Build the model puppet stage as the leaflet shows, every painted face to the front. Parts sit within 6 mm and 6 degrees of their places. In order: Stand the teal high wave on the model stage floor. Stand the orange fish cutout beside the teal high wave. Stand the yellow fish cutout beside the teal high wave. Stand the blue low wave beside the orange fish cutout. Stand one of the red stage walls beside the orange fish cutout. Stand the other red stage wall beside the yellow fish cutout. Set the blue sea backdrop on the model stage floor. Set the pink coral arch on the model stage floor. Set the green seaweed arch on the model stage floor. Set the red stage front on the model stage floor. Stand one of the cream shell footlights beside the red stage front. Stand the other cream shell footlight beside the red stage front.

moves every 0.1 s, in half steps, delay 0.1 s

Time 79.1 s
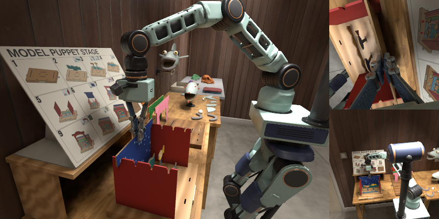C520 R481571378501600500404501527003e552473420

R500500500500500500500
hold
R501498498
R501486498
R500472500
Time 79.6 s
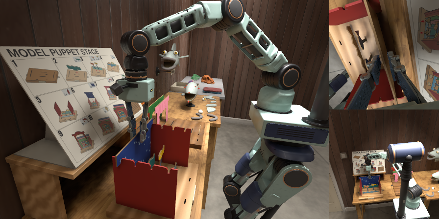C520 R481570378502600500404501528020e552473420

R501460504
R507458514
R518466540
R529476570
R536480590
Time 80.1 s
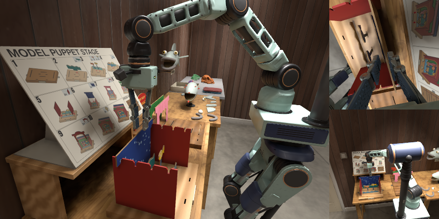C520 R483561384501600500404501528020e556468423

R540482600
R541482604
R539484603
R537484603
R534486606501500498500
